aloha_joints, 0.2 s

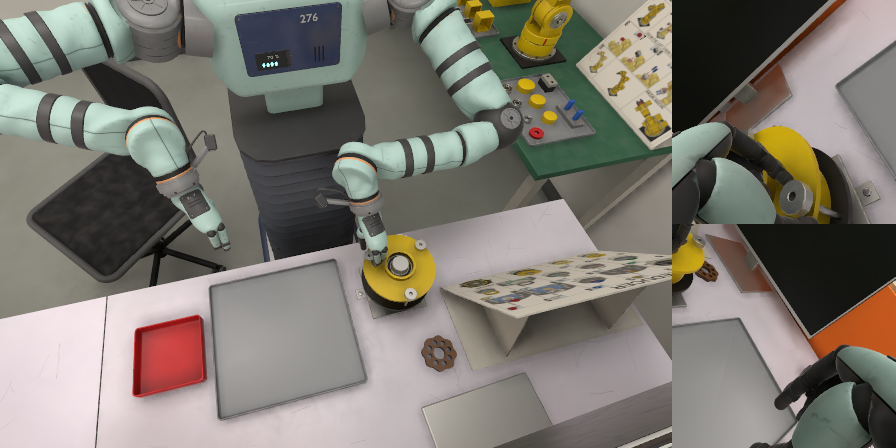R joints 76 86 -80 144 66 -67 89, 380 -199 245, 0 0 -100, 94 35 0, 20, tips 13 17 104, 13 62 106, 6 37 62. L joints 60 37 -72 118 70 -124 146, 426 79 138, -1 -2 -100, -96 -29 2, 17, tips 13 -18 104, 13 -60 105, 5 -37 62. Torso joints 283. Base. Camera 732 -69 832, -49 12 -86, 23 97 1
[1.041, 0.649, -1.254, 2.052, 1.220, -2.157, 2.544, 0.22, 0.013, -0.018, 0.104, 0.013, -0.060, 0.105, 0.005, -0.037, 0.062, 1.321, 1.496, -1.399, 2.511, 1.144, -1.166, 1.554, 0.25, 0.013, 0.017, 0.104, 0.013, 0.062, 0.106, 0.006, 0.037, 0.062, 0.283, 0.000, 0.000, 0.000]

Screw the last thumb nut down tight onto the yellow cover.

[1.062, 0.582, -1.256, 2.000, 1.390, -2.385, 2.843, 0.21, 0.013, -0.019, 0.104, 0.013, -0.060, 0.105, 0.005, -0.037, 0.062, 1.322, 1.496, -1.398, 2.513, 1.145, -1.169, 1.557, 0.25, 0.013, 0.017, 0.104, 0.013, 0.062, 0.106, 0.006, 0.037, 0.062, 0.282, 0.000, 0.000, 0.000]
